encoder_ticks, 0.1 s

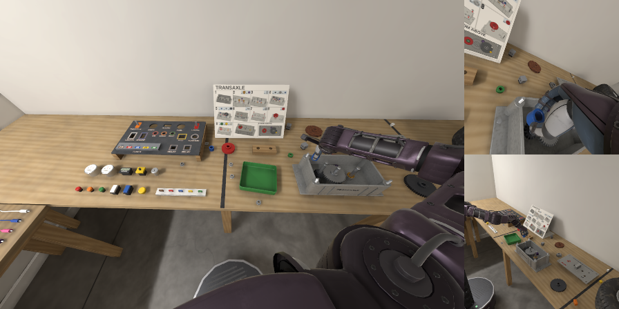R joints 76 90 -100 107 42 -64 95, 391 -504 171, 0 0 -100, 51 -86 0, 21, tips 13 21 104, 20 55 105, 5 56 105, -8 36 47, -18 35 43. Torso joints 804. Base. Head -20 50. Camera 122 -30 671, 60 -22 -77, -34 -94 0
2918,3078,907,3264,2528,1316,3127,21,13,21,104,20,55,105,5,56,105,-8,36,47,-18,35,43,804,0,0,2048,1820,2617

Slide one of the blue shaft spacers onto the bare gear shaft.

2913,3107,924,3195,2567,1312,3126,7,14,30,102,19,49,104,5,53,104,-8,36,48,-18,35,43,804,0,0,2048,1821,2617
